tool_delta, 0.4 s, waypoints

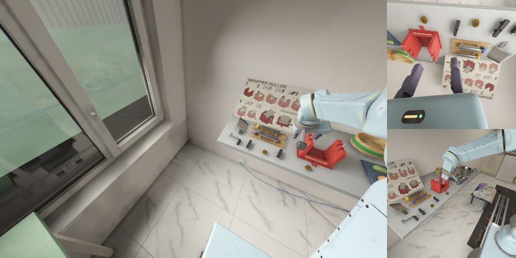R 444 395 390, 31 92 22, -92 23 31, 59. Base. Camera 628, 0 67 74, 100 0 0

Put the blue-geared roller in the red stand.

R432537570492498592494 B500500500
